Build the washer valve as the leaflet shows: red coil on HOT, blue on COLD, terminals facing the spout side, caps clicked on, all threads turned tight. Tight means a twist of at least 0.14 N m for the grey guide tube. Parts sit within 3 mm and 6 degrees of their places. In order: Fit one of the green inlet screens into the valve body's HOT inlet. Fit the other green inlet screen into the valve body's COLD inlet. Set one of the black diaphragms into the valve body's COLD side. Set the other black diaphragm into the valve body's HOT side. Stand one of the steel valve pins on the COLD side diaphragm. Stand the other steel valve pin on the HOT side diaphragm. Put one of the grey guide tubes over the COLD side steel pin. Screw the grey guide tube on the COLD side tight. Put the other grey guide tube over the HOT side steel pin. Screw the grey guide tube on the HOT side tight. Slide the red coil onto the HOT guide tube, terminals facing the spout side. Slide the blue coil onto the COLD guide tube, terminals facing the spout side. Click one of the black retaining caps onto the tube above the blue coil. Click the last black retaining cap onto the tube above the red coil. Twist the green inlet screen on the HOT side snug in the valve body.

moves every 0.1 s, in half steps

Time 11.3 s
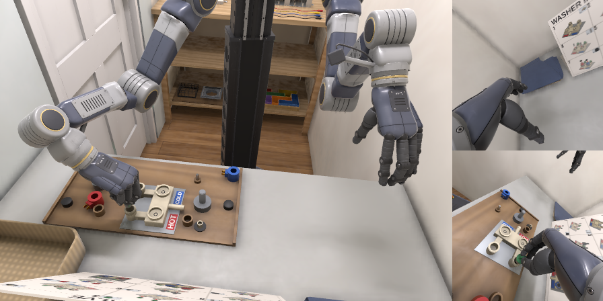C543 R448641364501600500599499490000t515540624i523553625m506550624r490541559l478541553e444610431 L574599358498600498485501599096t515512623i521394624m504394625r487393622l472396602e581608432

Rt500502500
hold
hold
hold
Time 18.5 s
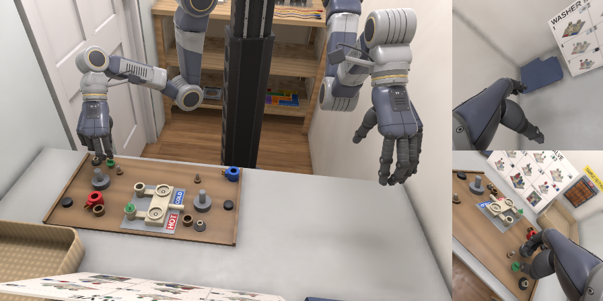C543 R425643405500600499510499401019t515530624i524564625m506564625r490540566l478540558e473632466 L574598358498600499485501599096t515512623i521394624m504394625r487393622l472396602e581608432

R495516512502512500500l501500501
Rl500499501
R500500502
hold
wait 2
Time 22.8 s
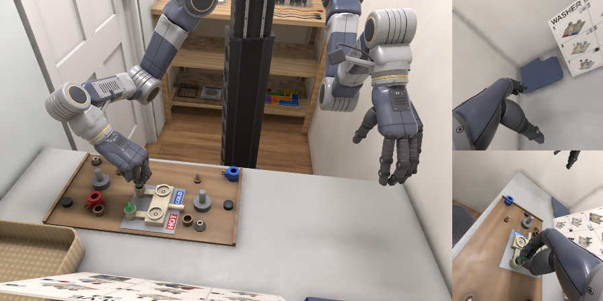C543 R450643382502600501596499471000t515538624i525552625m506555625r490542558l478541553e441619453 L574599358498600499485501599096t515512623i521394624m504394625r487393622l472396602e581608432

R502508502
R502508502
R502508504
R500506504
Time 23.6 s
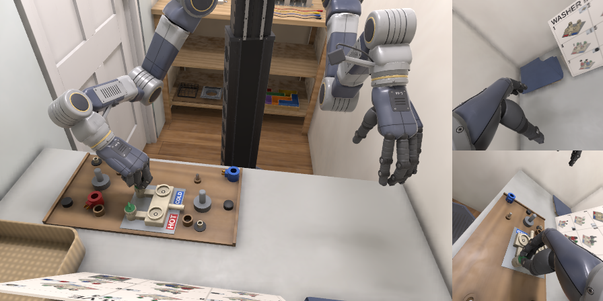C543 R450647382502600501596499471000t515538624i525552625m506555625r490542558l478541553e443620454 L574599358498600499485501599096t515512623i521394624m504394625r487393622l472396602e581608432

hold
R500500502
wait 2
R502498502
hold
Rt501503499i499498499m500498499
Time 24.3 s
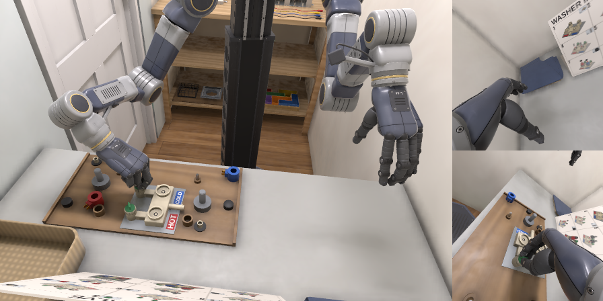C543 R450647382502600501596499471000t515538624i524552625m506555625r490542558l478541553e443620454 L574599358498600499485501599096t515512623i521394624m504394625r487393622l472396602e581608432

Rt500501500i500499500m500499500
Rt500499500i500502500m500502500
Rt500497500i500503500m500503500
R502494502t500496500i500504500m500504500
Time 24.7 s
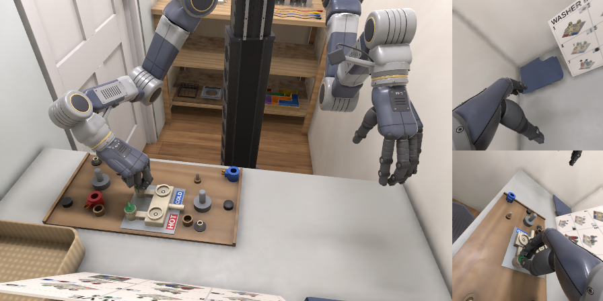C543 R450647382502600501596499471003t515537624i524554625m506557625r490542558l478541553e443620454 L574599358498600499485501599096t515512623i521394624m504394625r487393622l472396602e581608432

R502486502t500492500i500511500m500508500r500500502l500500502e490492499
R493468509500504500500t500493500i500511500m500508500r500499504l500500503
R480448520500510500500r500499505l500500503
R461446533498518502500i499503500r500499505e472488528
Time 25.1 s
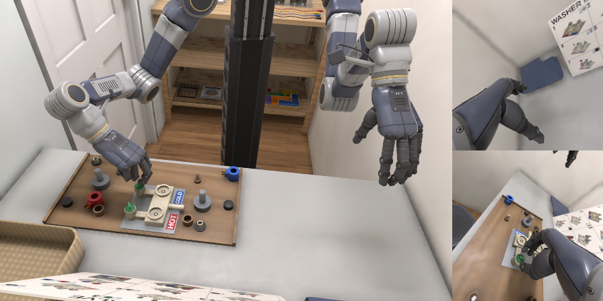C543 R448641383502600501595499468021t515529624i524565625m506565625r490541562l478540556e441619455 L574599358498600499485501599096t515512623i521394624m504394625r487393622l472396602e581608432

R436464552498526502500l500500502e465486557
R419484565500530500500e479494564
R415494567500532500500r500500501e499504554
R417498567500532500500l501500501
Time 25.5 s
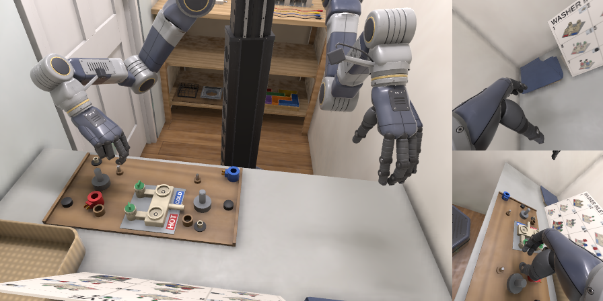C543 R431636396501600500585499448022t515528624i524566625m506566625r490540565l478540558e437618467 L574598358498600498485501599096t515512623i521394624m504394625r487393622l472396602e581608432

R417500567500530502500
R421516563500530502500l501499501
R432540554500530502500e526516524
R453554538500526502500e537522505
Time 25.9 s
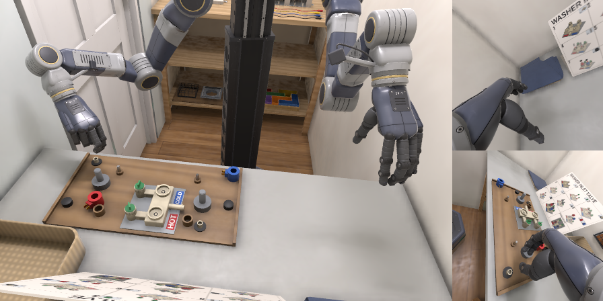C543 R414641409500600499571499430022t515528624i524566625m506566625r490540566l479540559e440620475 L574598358498600499485501599096t515512623i521394624m504394625r487393622l472396602e581608432

R478550520502518502500l500499501e538524493
R495536508502510502500e529518487
R500518502e517510488
R500504502500502502500e509504491
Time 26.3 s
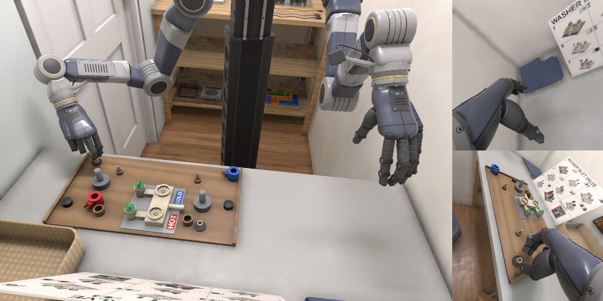C543 R411649411500600500565500424022t515528624i524566625m506566625r490540566l478539560e447624473 L574599358498600499485501599096t515512623i521394624m504394625r487393622l472396602e581608432

Re505504492
hold
hold
hold
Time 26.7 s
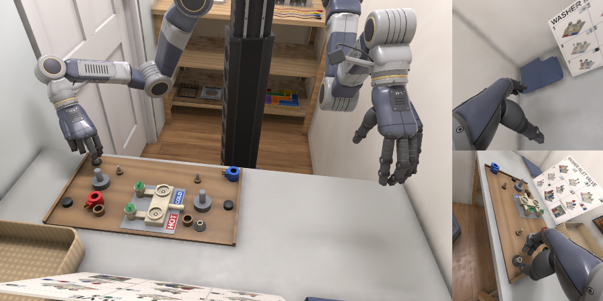C543 R411649411499600500564501423022t515528624i524566625m506566625r490540566l478539560e447624472 L574599358498600499485501599096t515512623i521394624m504394625r487393622l472396602e581608432

R502512502t500505500i500495500m500496500
R500524502e511506491
R500528502500500498500i500494500m500496500e515506489
R502524502t500504500i500494500m500495500e513506491
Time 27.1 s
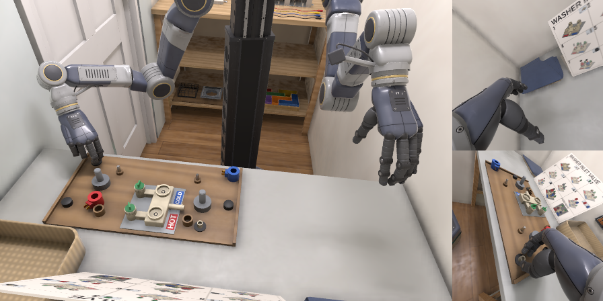C543 R411653411500600500564500423013t515533624i524561626m506562625r490540566l478539560e449625471 L574598358498600499485501599096t515512623i521394624m504394625r487393622l472396602e581608432

R500516504t500504500i500494500
R500506502t500504500i500494500m500495500
R500502502t500499500i500499499m500495500
Rm500495500
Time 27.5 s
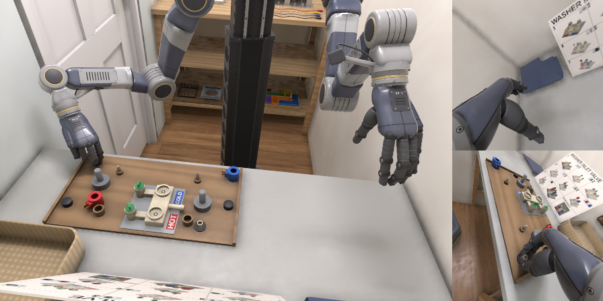C543 R411656411500600500564500423007t515534625i524556626m506556625r490540566l478539560e450626470 L575599358498600499485501599096t515512623i521394624m504394625r487393622l472396602e581608432

Rt500503499i499496499m501500500
R502498502t501509498i499494499m500500499r500500498l501501498
R502490502i499495499r500500497
R504480502l501500497
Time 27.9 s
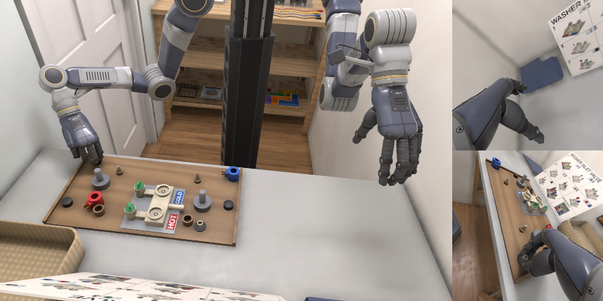C543 R411655411500600500564500423005t514535624i524556626m506556625r490540564l479540558e450626470 L574599358498600499485501599096t515512623i521394624m504394625r487393622l472396602e581608432

R512454495t501506499m500498499r500500497l500500498
R525432488l500500498
R550436474r500501498l500501498
R573452462
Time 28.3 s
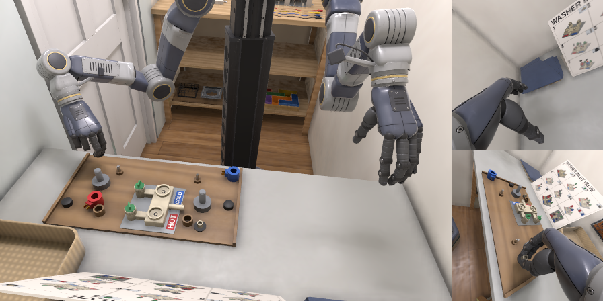C543 R418643407500600500564500423005t514535625i524556626m506556625r490541561l478540555e449625469 L574598358498600498485501599096t515512623i521394624m504394625r487393622l472396602e581608432

R586470454t502507498r500501498l500501498
R590486452e526510494
R592496450t502506498e526510498
R590498450t502506498
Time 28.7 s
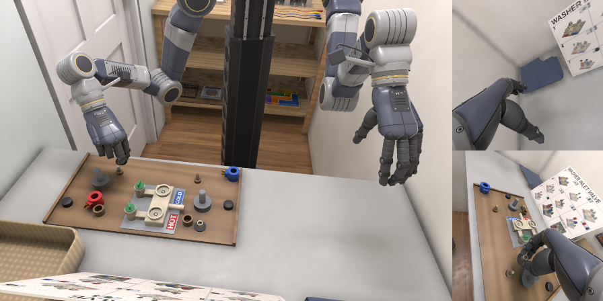C543 R436640397500600501564501423005t515535625i524556626m506556625r490541560l478541554e455627467 L575599358498600499485501599096t515512623i521394624m504394625r487393622l472396602e581608432

R592498450
R592500450
R590506452
R584514455
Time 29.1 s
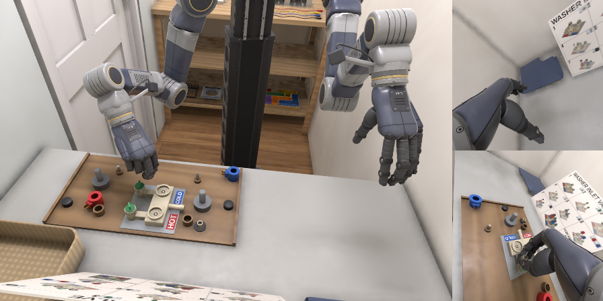C543 R458641384500600501564501423005t515535624i524556626m506556625r490541559l478541554e460629464 L574599358498600499485501599096t515512623i521394624m504394625r487393622l472396602e581608432

R563522466t501507498
R539526483t501508498i499494499m500498499r500501499
R518518494t501507498
R506508499t502506498i499495498
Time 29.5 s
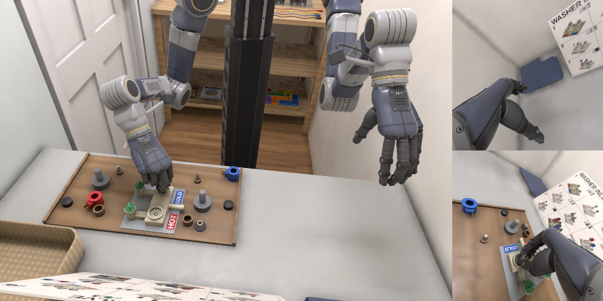C543 R465646380500600500564500423005t515536624i524556627m506556625r490542559l478541553e463630463 L574599358498600499485501599096t515512623i521394624m504394625r487393622l472396602e581608432

hold
Rr500500501
hold
hold
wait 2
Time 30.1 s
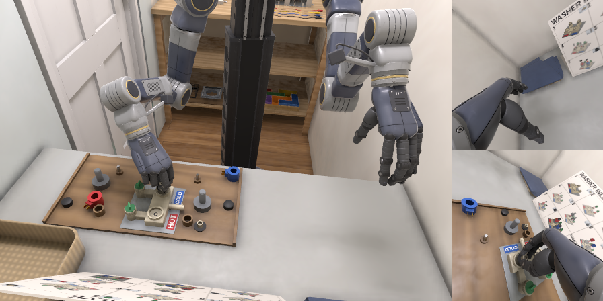C543 R465646380500600500564500423005t515535624i524556626m506556625r490542560l478541553e463630464 L574599358498600499485501599096t515512623i521394624m504394625r487393622l472396602e581608432

R500498502
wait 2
R498500502499500494500
R496502502501500484500
R496504502501500484500
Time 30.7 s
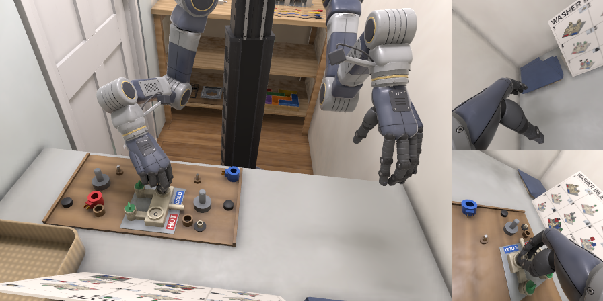C543 R465646380503600500564498423005t515535624i524556626m506556625r490542560l478541553e463630464 L575599358498600499485501599096t515512623i521394624m504394625r487393622l472396602e581608432

R498506502501500492500
R500508502
R502508502
R502506504
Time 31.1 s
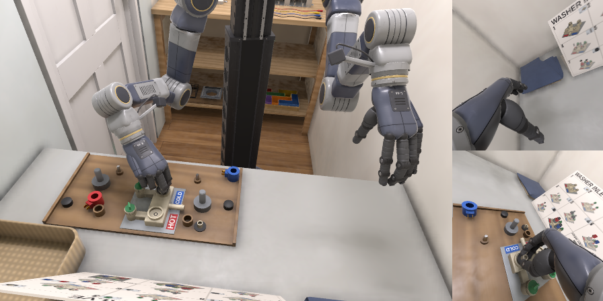C543 R464648380509600501564495423005t515535624i524556626m506556625r490542560l478541553e463630464 L574599358498600499485501599096t515512623i521394624m504394625r487393622l472396602e581608432

R502506504
R500506502
hold
R500500502
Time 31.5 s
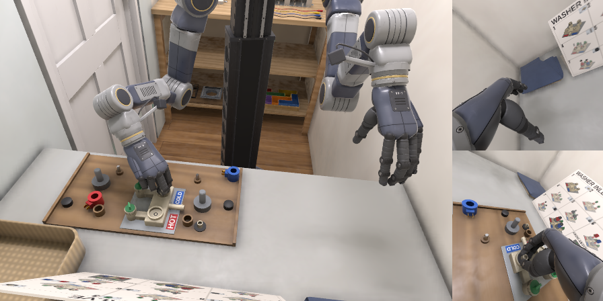C543 R464649381509600501564495423005t515536624i525556626m506556625r490542560l478541553e464630464 L574599358498600499485501599096t515512623i521394624m504394625r487393622l472396602e581608432

hold
hold
Rt500503500i499497500m500499500
Rt500499500i500499500m500499500
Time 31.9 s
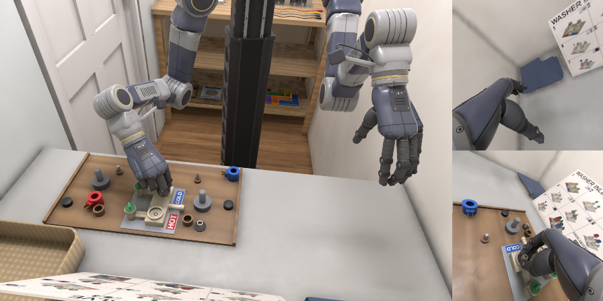C543 R464649381509600501564495423005t515536624i525557627m506556625r490542560l478541553e464630464 L574599358498600499485501599096t515512623i521394624m504394625r487393622l472396602e581608432

Rt500498500i500501500m500501500
R500498502t500497500i500502499m500503500
R500492502t500495500i500504499m500504499
R504482502500502500500t500491500i500510499m500508499r500499502l500500501
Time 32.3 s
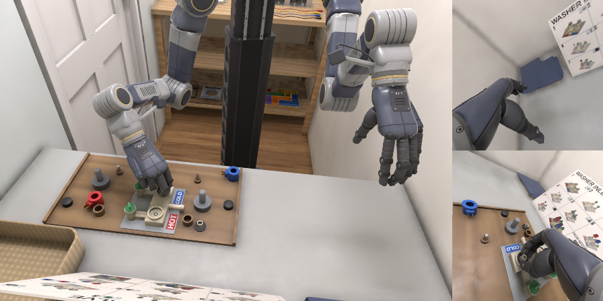C543 R464648380509600501564495423012t515532624i525560626m506560625r490542560l478541554e463630464 L574599358498600499485501599096t515512623i521394624m504394625r487393622l472396602e581608432

R517468490500516502500t500493500i499508499m500507500r500500502l500499504
R532462477500534504500t500497500i499505500r500500502
R551470462500552504500i499500500r500500502l501499504
R564482450501564506500r500500502
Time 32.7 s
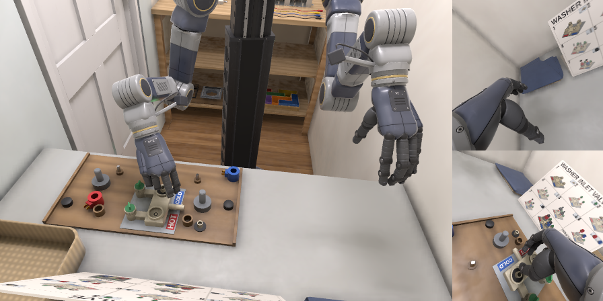C543 R472642374507600500538497408023t515527624i524566625m506566625r490542563l479539558e465630463 L574599358498600499485501599096t515512623i521394624m504394625r487393622l472396602e581608432

R571494444503568506500r500500502e502498480
R571502444503570506500r500500502l500500501e491492461
R566514446503570506500
R558524453503568506500r500499501
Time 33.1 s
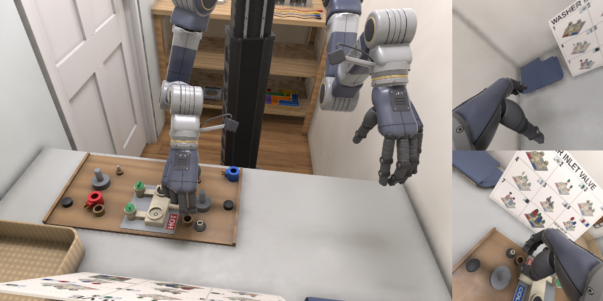C543 R486644362502600500488501401023t515528624i524566625m506566625r490541565l478539559e465629455 L574599358498600498485501599096t515512623i521394624m504394625r487393622l472396602e581608432

R539528469501552506500r500499501
R519526486500534504500
R506516497500518500500
R502506502
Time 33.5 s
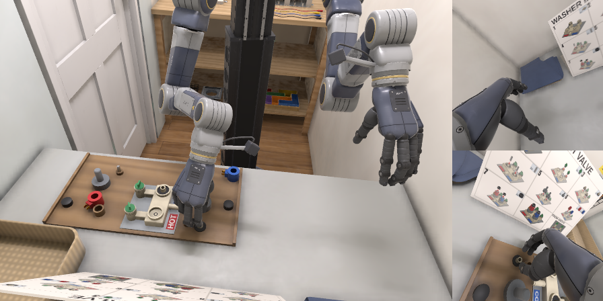C543 R490649358500600501466500406023t515528624i524566625m506566625r490541566l478539559e466628448 L575599358498600498485501599096t515512623i521394624m504394625r487393622l472396602e581608432

hold
hold
hold
R500512502t500504500i500495500m500496500
R500524502
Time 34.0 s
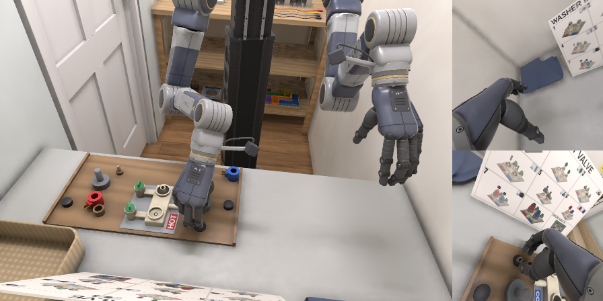C543 R490650358500600501466501406021t515528624i524565625m506565625r490541566l478539559e467628449 L575599358498600499485501599096t515512623i521394624m504394625r487393622l472396602e581608432

R498528502498500500500t500504500i500495500m500496500
R498526502t500503500i500495500m500496500
R500518502t500503500i500495500m500496500
R502508502t500503500i500495500m500496500
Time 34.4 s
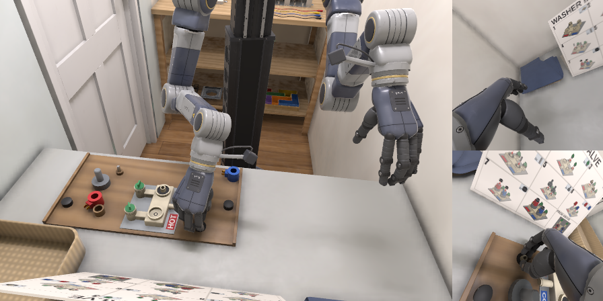C543 R490655358500600500466500406010t515533624i524558626m506560625r490541566l478539559e468629452 L575599358498600499485501599096t515512623i521394624m504394625r487393622l472396602e581608432

Rt500504500i500494500m500496500
Rt500499500i500494500m500496500
Rt500501500i500498499m500499500
Rt500506498i499498498m500499499r500500499l500500499
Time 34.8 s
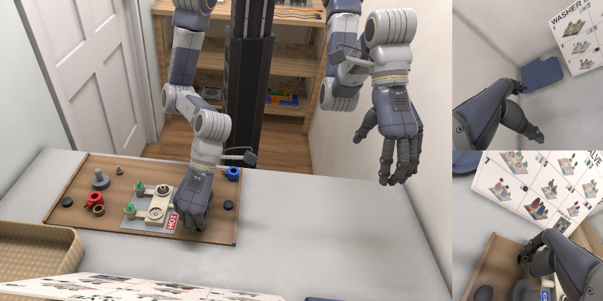C543 R490656358500600500466500406007t515533625i524553626m506556625r490541566l478539559e468629452 L575599358498600499485501599096t515512623i521394624m504394625r487393622l472396602e581608432

R500492502t501510497m500499498r500500497l501500497
R500480502i499497499m500497499
R498452502t501507498i499496499r500500497
R492430505m500496499r500500497l500500498
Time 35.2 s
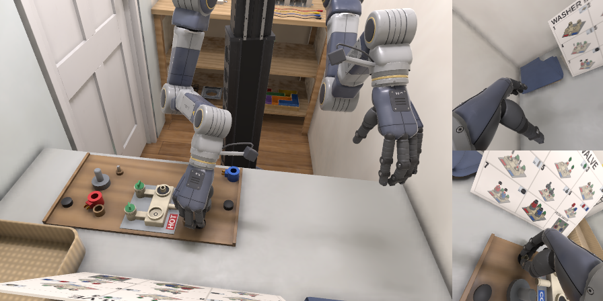C543 R490651358500600500466500406005t515536624i524555626m506557626r490540563l479539557e467628450 L575599358498600499485501599096t515512623i521394624m504394625r487393622l472396602e581608432

R474420506m500495498l500500498e477484466
R453428508r500500497l500500498
R427456512l500501498
R411486516
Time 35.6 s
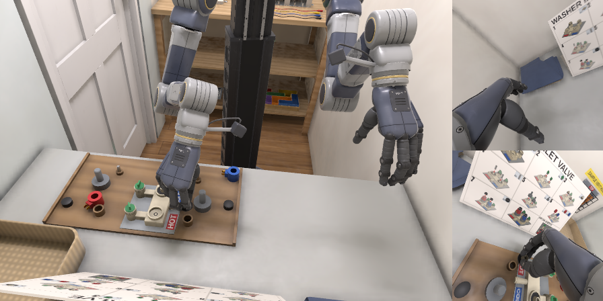C543 R480637360500600500466500406005t515535624i524554626m507557625r490540559l479540554e463626447 L575599358498600499485501599096t515512623i521394624m504394625r487393622l472396602e581608432

R409512516m499496498r500501499l500501498
R421528515
R451538510
R480538506r499501499l500501500
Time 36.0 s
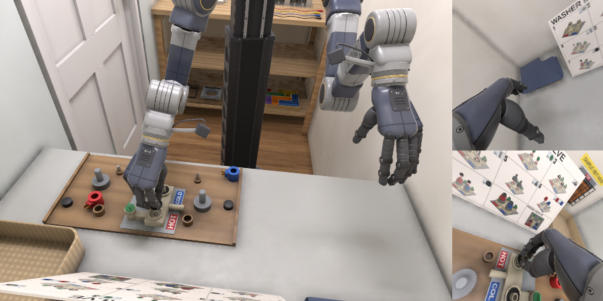C543 R464641362500600500466500406005t515535624i524554625m506557625r490541558l478541552e464629455 L574598358498600499485501599096t515512623i521394624m504394625r487393622l472396602e581608432

R496524502
R500510502
hold
hold
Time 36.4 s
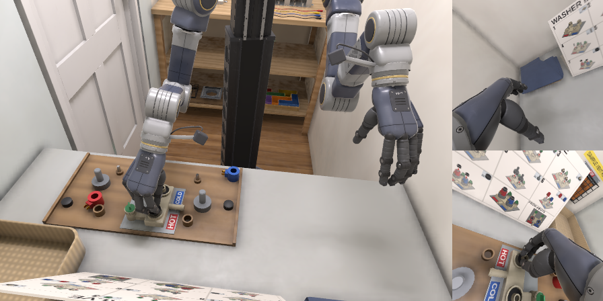C543 R463646362500600500466500406005t515535624i524554625m506557625r490542558l478542552e465630457 L574599358498600499485501599096t515512623i521394624m504394625r487393622l472396602e581608432

R502498502
hold
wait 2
R502500504496500502500
R504502504493500507500
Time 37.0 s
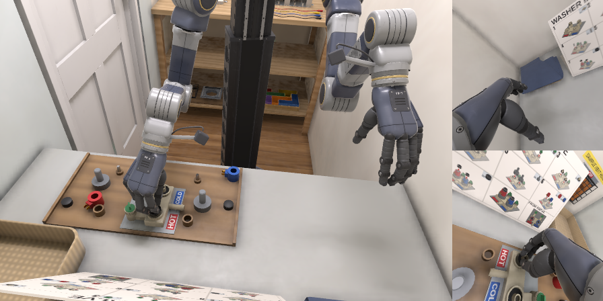C543 R463646362499600498466498406005t515535624i524554625m506557625r490542558l478542552e466630458 L574599358498600499485501599096t515512623i521394624m504394625r487393622l472396602e581608432

R506504503493500507500
R504506504
R500508504
R500508502
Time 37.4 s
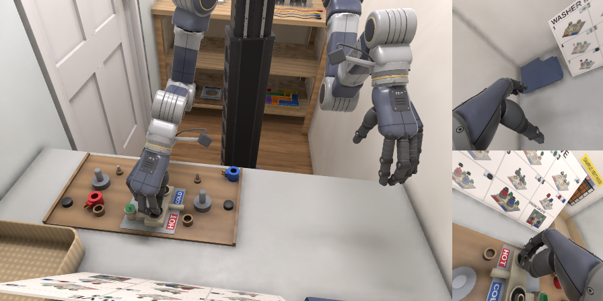C543 R464648363497600496466495406005t515535624i524554625m506557625r490542558l478542552e468631461 L575599358498600499485501599096t515512623i521394624m504394625r487393622l472396602e581608432

R500506502
R500506502
R500506502
R502506502
